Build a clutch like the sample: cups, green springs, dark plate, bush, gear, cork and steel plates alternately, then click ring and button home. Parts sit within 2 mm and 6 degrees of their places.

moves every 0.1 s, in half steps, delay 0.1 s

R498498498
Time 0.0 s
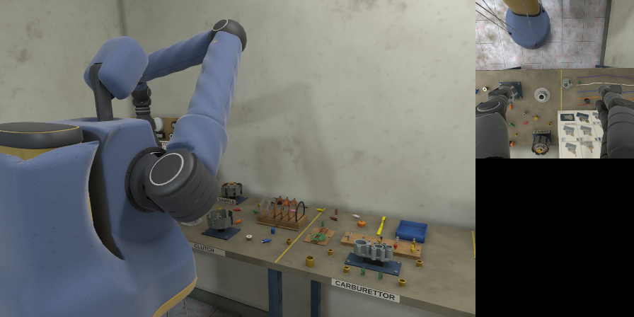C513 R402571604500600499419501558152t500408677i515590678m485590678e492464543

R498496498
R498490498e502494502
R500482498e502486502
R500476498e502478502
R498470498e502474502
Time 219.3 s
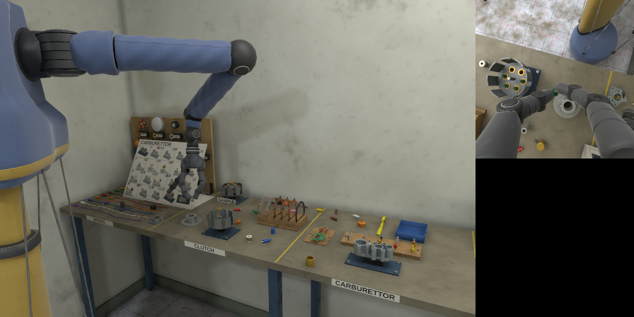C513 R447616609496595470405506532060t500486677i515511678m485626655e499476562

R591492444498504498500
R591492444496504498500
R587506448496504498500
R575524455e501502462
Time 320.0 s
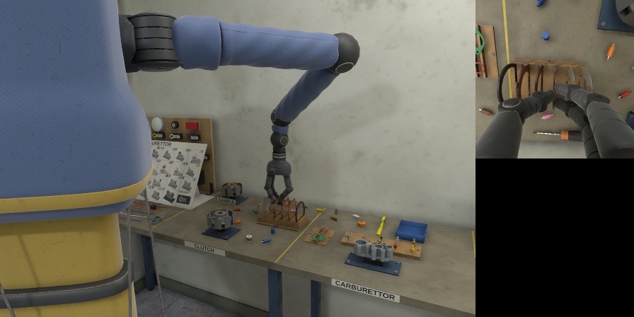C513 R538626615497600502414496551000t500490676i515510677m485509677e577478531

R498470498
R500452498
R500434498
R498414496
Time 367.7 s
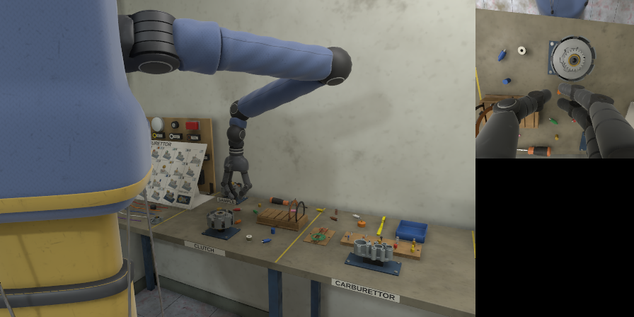C513 R492616601497600502414496551010t500483676i515516678m485515678e574488537

hold
hold
hold
hold
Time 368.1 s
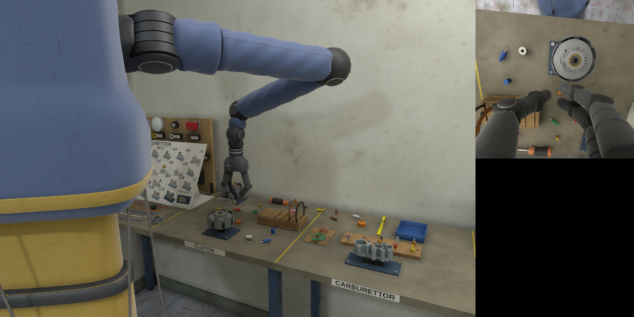C513 R493616601497600502414496551010t500483676i515516678m485515678e573488538

R494500498
hold
hold
hold
R526494500i500501500m500501500
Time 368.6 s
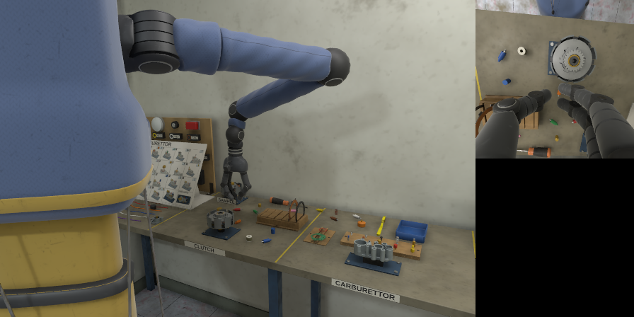C513 R492616601497600502414497551010t500483676i515516678m485515678e573488539

R556492503
R578490503
R590488504
R596488506
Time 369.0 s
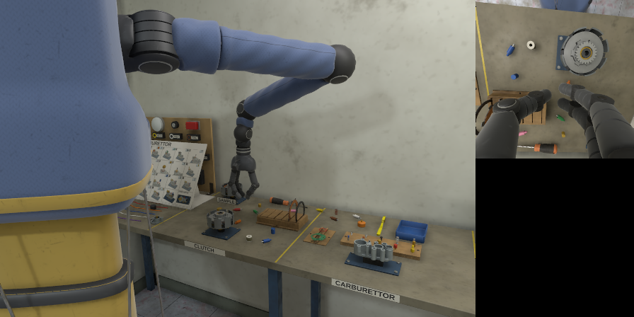C513 R503616602497600502414497551011t500483676i515517678m485516678e576486532

R596488506
R594488508
R594488508
R594488506
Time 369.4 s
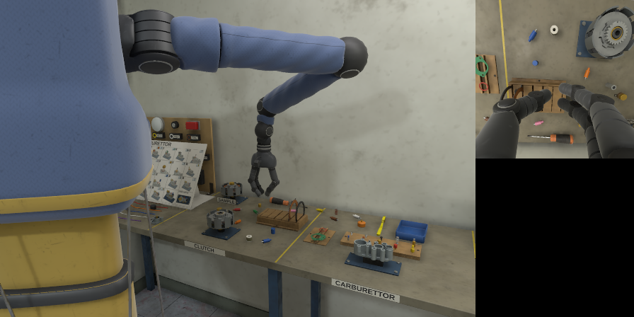C513 R524614604497600502414496551011t500483676i515517678m485516678e580482520

R594488504
R592492504
R582500505
R554518503
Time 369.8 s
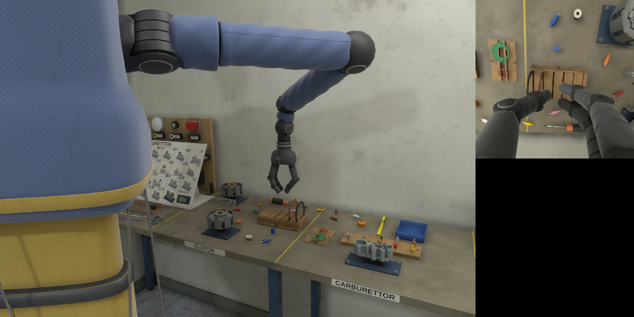C513 R545612606496600502414496551011t500483676i515517678m485516678e582479513

R524532500
R504522498e498502516
R498504498
hold
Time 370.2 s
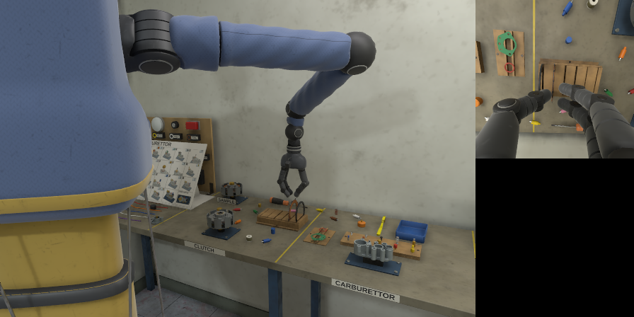C513 R553618606497600502414496551011t500483676i515517678m485516678e582479513

hold
hold
R498498498
hold
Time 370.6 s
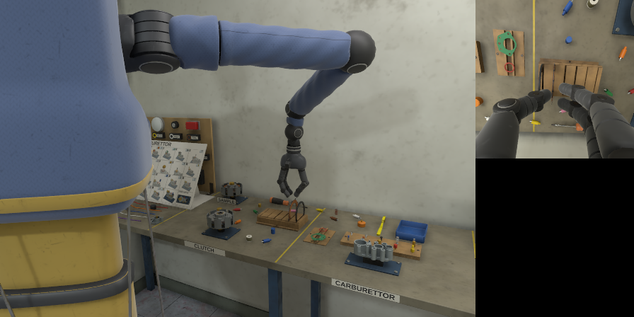C513 R553617606497600502414496551011t500483676i515517678m485516678e582479513

R500496498
hold
hold
hold
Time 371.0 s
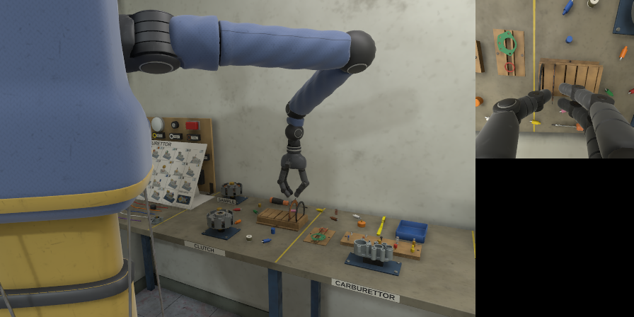C513 R553618606497600502414496551011t500483676i515517678m485516678e582479513

R498512496
R500528494
R500528496
R498520496
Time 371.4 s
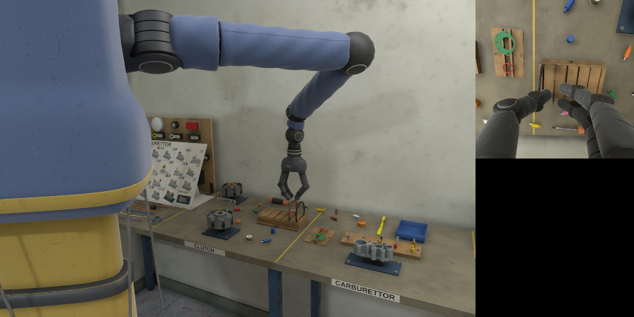C513 R553622606497600502414496551011t500483676i515517678m485516678e582480514

R496516496
R496512498
R498506498
hold
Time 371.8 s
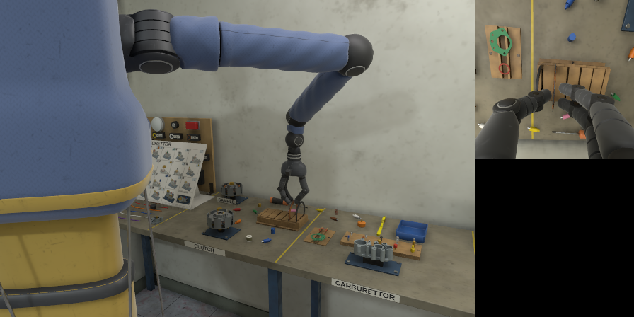C513 R553626606497600502414496551011t500483676i515517678m485516678e581481516

Rt500499500
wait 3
Rt500499501
R500496496
hold
hold
R498496498
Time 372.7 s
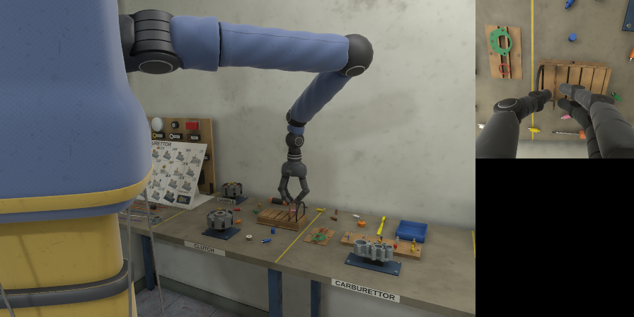C513 R553626606497600502414496551011t500483677i515517678m485516678e581481516

hold
Rt500498501
hold
Rt500500501i500499500m500499500
Rt500505500i500495500m500495500
Rt500506500
Rt500506499i500495500m500495500
Rt500506500i500494500m500495500
Rt500501500i500498500m500499500
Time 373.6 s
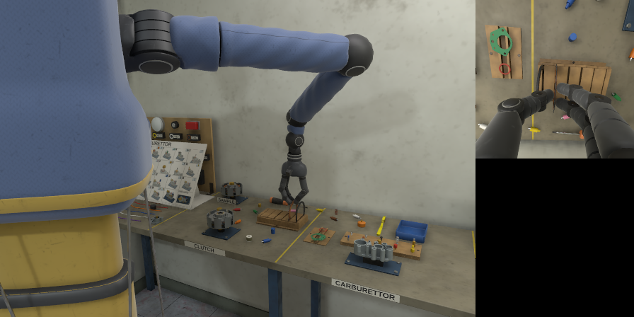C513 R553626606497600502414496551002t500488677i515512678m485512678e581481516

Rt500509496i500493497m500493497
Rt500518490i500487493m500487493
Rt500524486i500482490m500482491
Rt500523487i500482491
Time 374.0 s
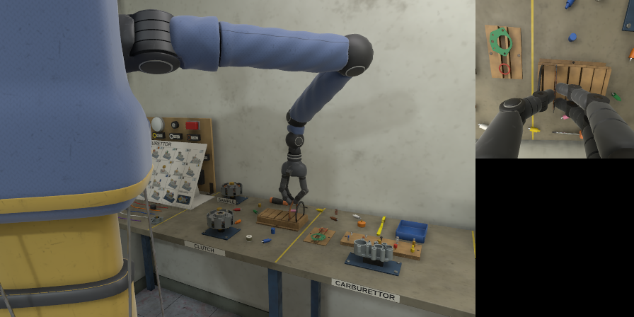C513 R553626606497600502414496551000t500490676i515510678m485510677e581481516

R498488498t500522488
R498478496
R498462496
R498448498
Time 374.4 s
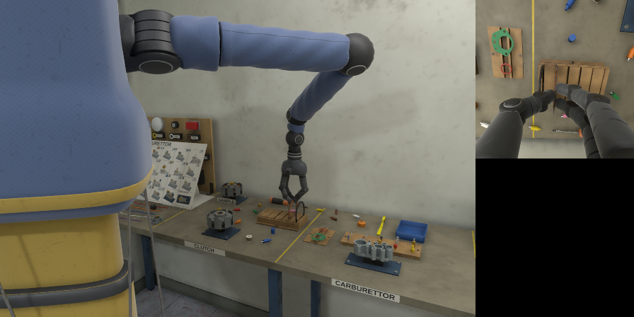C513 R553623605497600502414496551000t500490676i515510678m485510677e581481515

R496426500
R498406498
R492400496500500502500
R482404494502502504500
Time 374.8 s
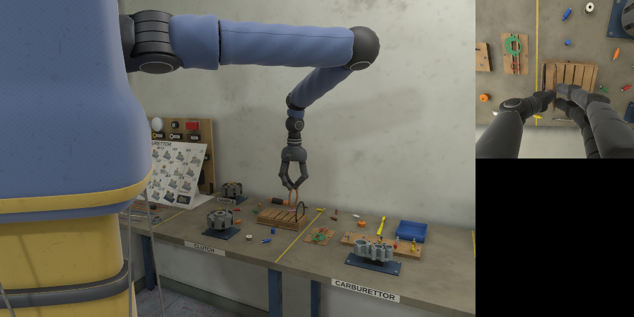C513 R553606606497600503414496551000t500491676i515510678m485510677e583477509

R468434487508504510500
R450472481518508518500
R438498475522510524500
R435506471523510528500
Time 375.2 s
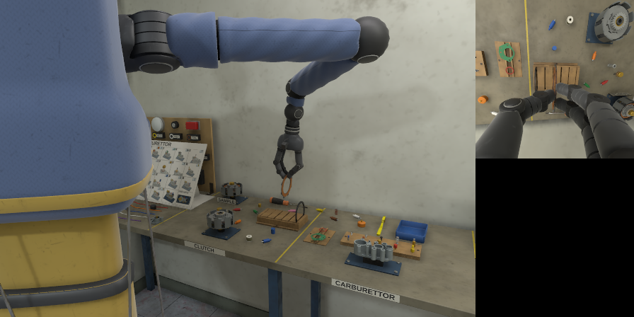C513 R545596603488599512417483554000t500491676i515510678m485510677e585473498

R431510471525508528500
R431512471525510528500e501488426
R429514471525510528500
R428514473527510528500
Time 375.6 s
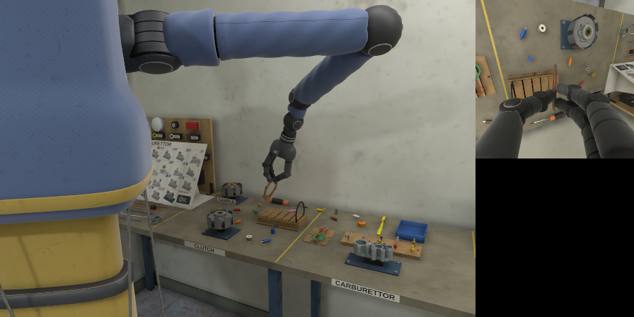C513 R530598598470591529427458555000t500491676i515510678m485510677e585469482

R429516471525510528500
R429518471526510526500
R427520471528510526500
R425520471527510528500e502510496
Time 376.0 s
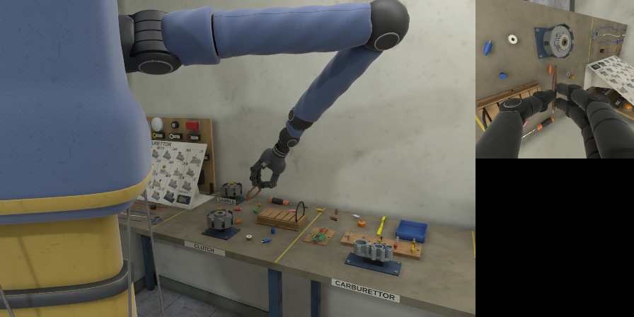C513 R514602592457577547442436550000t500491676i515510678m485510677e585467474

R425520471525510528500
R424520473526510526500
R424524473526510526500
R424524475526510526500
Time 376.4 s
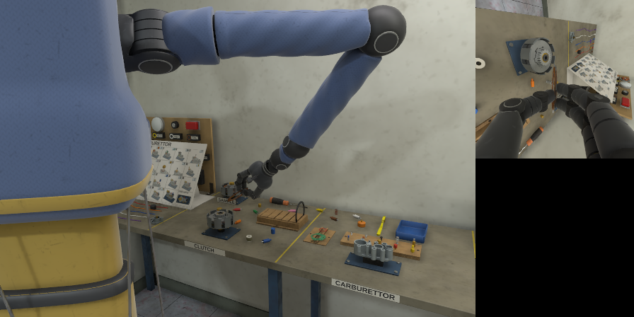C513 R498606587447557563460418541000t500491676i515510678m485510677e585470478

R430528477524508524500
R440534481520508520500
R450540483516508516500
R470548487510504508500
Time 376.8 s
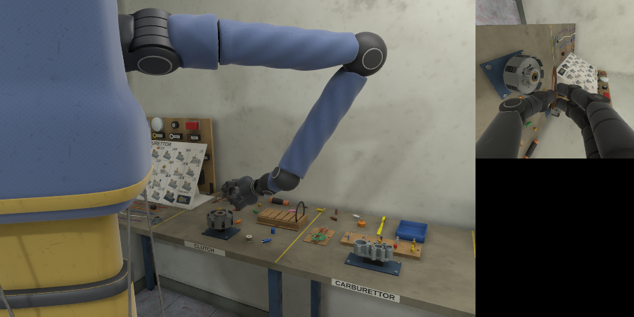C513 R484612584444538573477407530000t500491676i515510678m485510677e584482500

R486548492
R494528494
hold
R498498498
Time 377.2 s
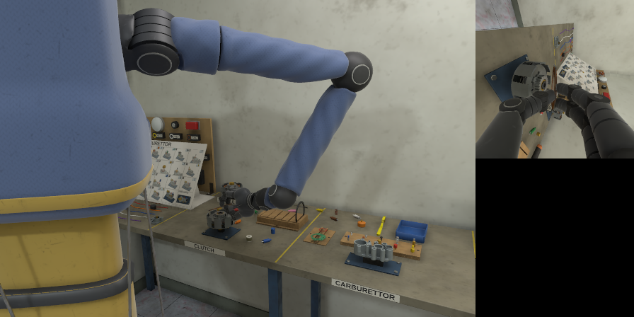C513 R482620583444534575479406527000t500491676i515510678m485510677e580494513

hold
hold
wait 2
R498498500
hold
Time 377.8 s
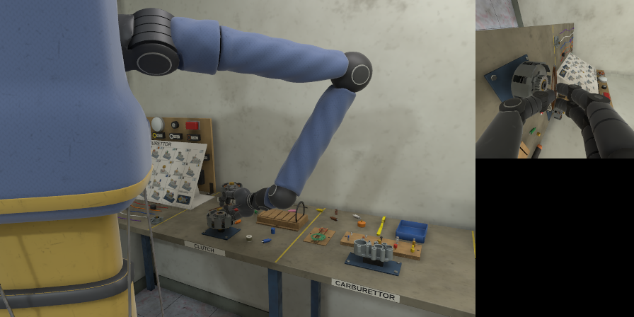C513 R482620583444535575479406528000t500491676i515510678m485510677e580494513

hold
R498498498502500502500
R496506500504502504500e494522510
R494512502506502506500e490534516
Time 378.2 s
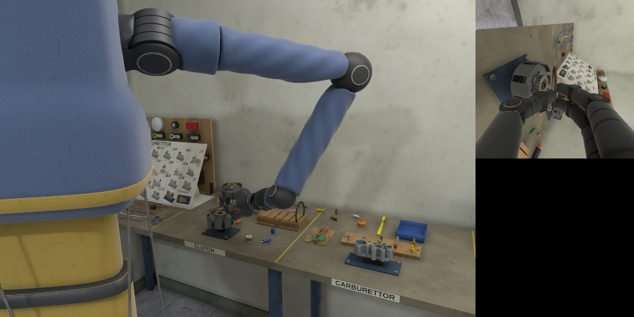C513 R482620583444534575480406527000t500491676i515510678m485510677e580494514

R494514502506502506500e490534516
R494510500e494524506
R498510498e496518500
R498508498e498512498
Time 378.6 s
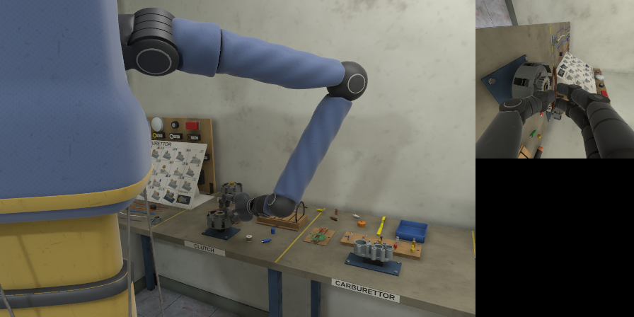C513 R481623584443530577484404525000t500491676i515510678m485510677e578500516

R498508498e498512496
R498508498e498512496
hold
hold
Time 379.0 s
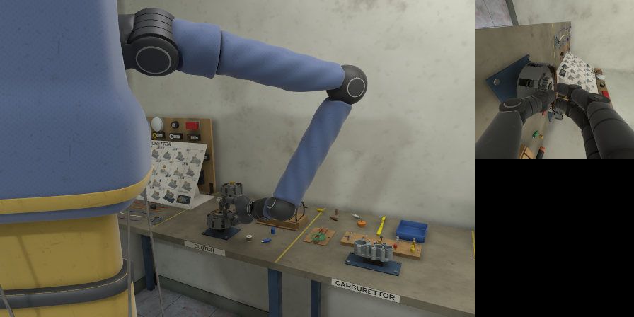C513 R481626584443529577484404524000t500491676i515510678m485510677e578503515

hold
hold
Rt500521489m500482492
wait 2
R498496498t500511495i500491496m500490496
Rt500500499i500499500m500499500e502500490
R498494496t500498500i500501500m500501500
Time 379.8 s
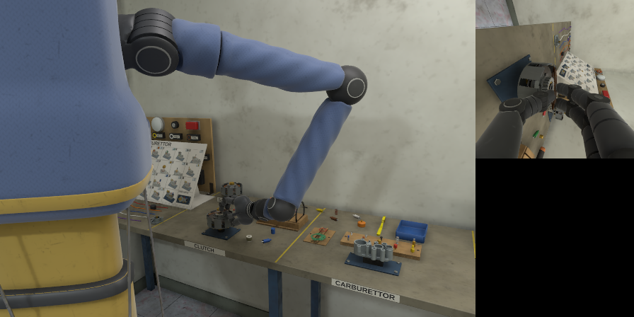C513 R481626584443529577484404525000t500490676i515510678m485511678e578503515

Rt500498500i500503500m500503500
Rt500497500i500504500m500504500e502500492
R500496496
R506496488
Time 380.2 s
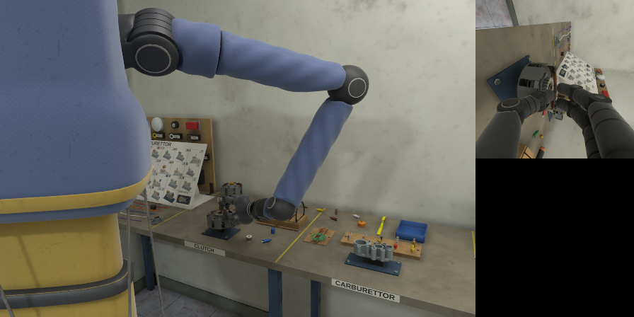C513 R481625583444529577484404524004t500487676i515513678m485513678e578503513

R510496482
R510496480
R510490480
R510472484t500499500e511476470
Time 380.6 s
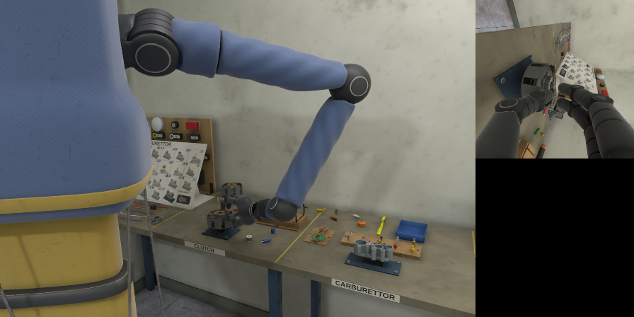C513 R483625580443530577484404525008t500485676i515515678m485515678e579502511

R508454486
R508444486t500498500
R508440494498498498500i500501500m500501500
R508458504490494488500
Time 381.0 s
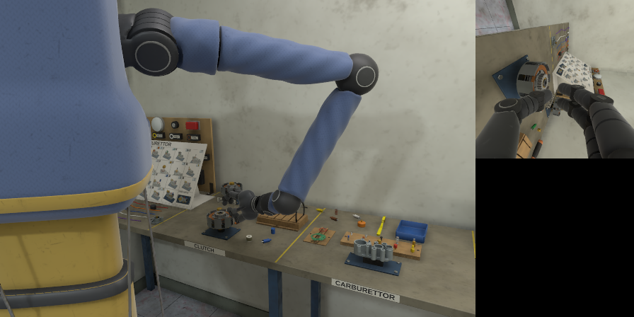C513 R486617578444529577484404524009t500484676i515515678m485515678e582494504

R506480512480492478500
R506492520476490474500
R506496522474488474500
R504498524474488474500
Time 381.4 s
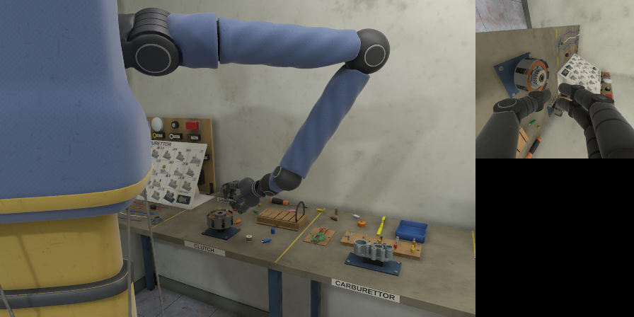C513 R487612580445546570469411534011t500483676i515516678m485516678e585479496

R506498524474488474500
R506496524475488472500
R504498526473490472500
R502498526472490474500
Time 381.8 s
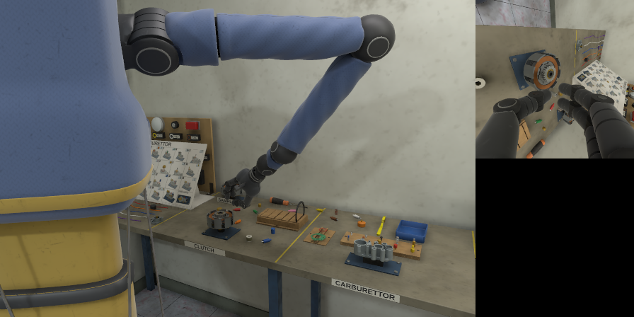C513 R489613585451568555449427545011t500483676i515516678m485516678e585472491

R502498526474490474500
R502498526475490472500
R502500526475490472500
R500500526473490472500
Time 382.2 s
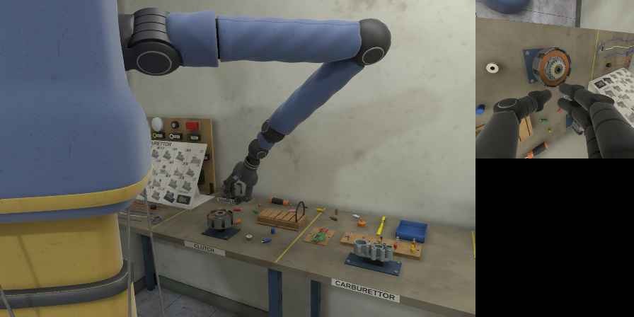C513 R490614591463585538433448553011t500483676i515516678m485516678e585475497

R500502526473490472500
R498502526473488472500
R498502526473490472500
R496502526475490472500
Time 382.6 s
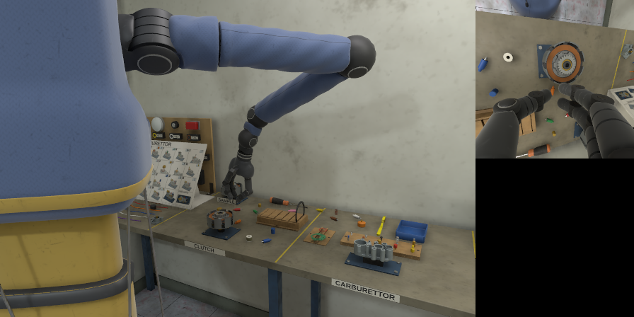C513 R492615596480596519420473554011t500483676i515516678m485516678e581484515

R496502524474490474500e458534615
R496502514484494482500
hold
R496500494498500498500
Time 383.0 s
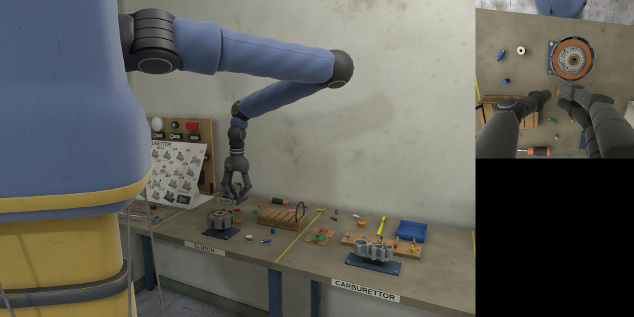C513 R493616601496600503414495551011t500483676i515516678m485516678e574490535

hold
R502498498t500499500
R528496501
R558492499
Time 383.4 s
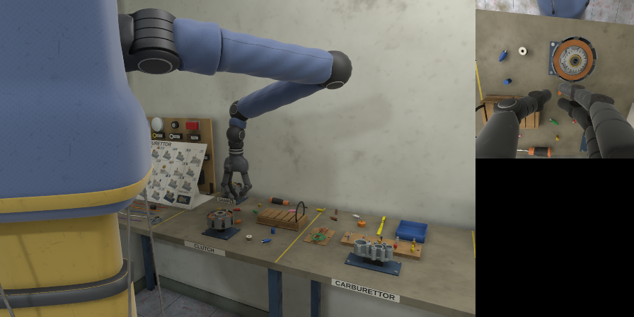C513 R493616600497600502414496551011t500483676i515516678m485516678e573491536

R584490498
R600490498
R604490496
R604488498
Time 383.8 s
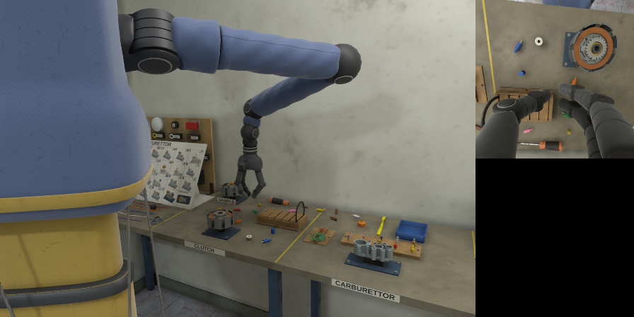C513 R510615601497600502414496551012t500482676i515516678m485516678e578486525

R604488500
R604488500
R604488498
R604490498
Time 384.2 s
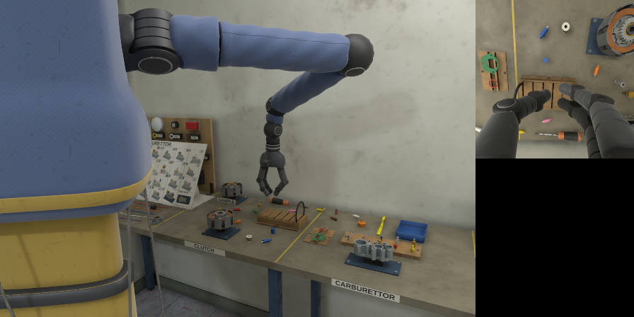C513 R533613602496600502414496551012t500482676i515516678m485516678e582480514

R602492498500500498500
R592498498
R564518497
R528534497
